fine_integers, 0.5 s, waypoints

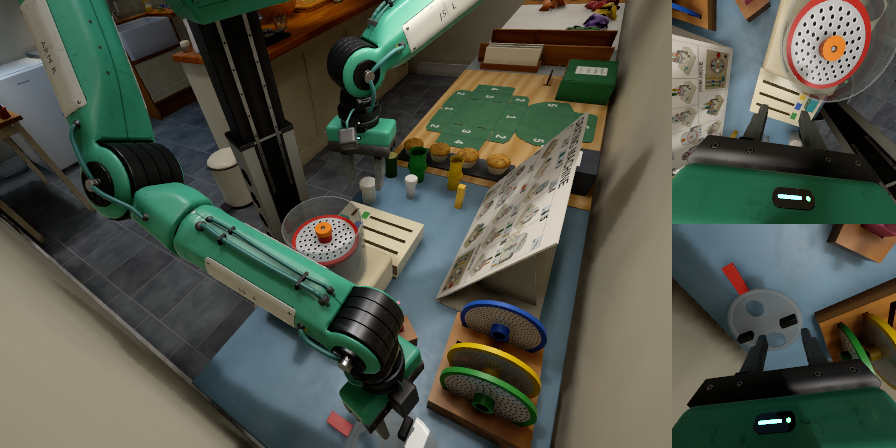R 673 -181 92, 20 3 -98, -14 99 0, 50. L 379 16 258, 0 0 -100, -86 -52 0, 46. Base. Camera 778 -278 628, -64 34 -69, 58 81 -13
67293,-18124,9191,-2092,29307,203,4985,37861,1627,25753,27350,-15457,-28,4593,0,0,0

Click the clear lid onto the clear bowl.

68464,-16950,6117,-5267,28354,660,4985,37872,1629,25753,27349,-15454,-32,4593,3,1,0
